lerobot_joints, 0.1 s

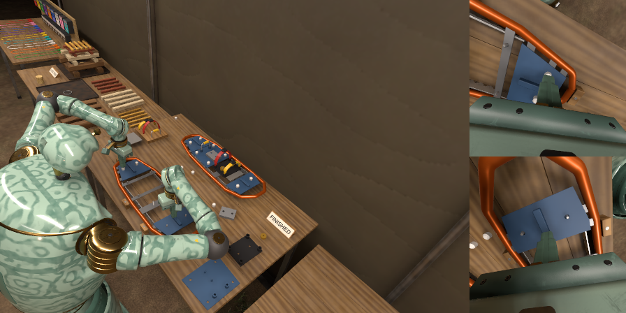R joints 90 39 -72 124 -142 130 142, 428 -140 878, 0 0 -100, -96 27 0, 0. L joints 130 55 -118 124 126 -92 95, 445 241 886, 0 0 -100, -6 100 0, 0. Torso joints 204. Base. Camera -77 -744 1829, 64 45 -62, 65 -75 12
{"right_j1.pos": 89.6, "right_j2.pos": 38.7, "right_j3.pos": -72.3, "right_j4.pos": 123.9, "right_j5.pos": -141.9, "right_j6.pos": 129.7, "right_j7.pos": 141.6, "right_grip.pos": 0, "left_j1.pos": 129.9, "left_j2.pos": 54.8, "left_j3.pos": -117.5, "left_j4.pos": 123.5, "left_j5.pos": 126.2, "left_j6.pos": -92.2, "left_j7.pos": 95.1, "left_grip.pos": 0, "t1.pos": 204.4, "forward.pos": 0.0, "left.pos": 0.0, "turn_left.pos": 0.0}

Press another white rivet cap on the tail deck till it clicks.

{"right_j1.pos": 89.1, "right_j2.pos": 38.8, "right_j3.pos": -72.5, "right_j4.pos": 123.8, "right_j5.pos": -142.1, "right_j6.pos": 129.2, "right_j7.pos": 141.7, "right_grip.pos": 0, "left_j1.pos": 129.8, "left_j2.pos": 54.8, "left_j3.pos": -117.5, "left_j4.pos": 123.4, "left_j5.pos": 126.2, "left_j6.pos": -92.1, "left_j7.pos": 95.1, "left_grip.pos": 0, "t1.pos": 204.1, "forward.pos": 0.0, "left.pos": 0.0, "turn_left.pos": 0.0}
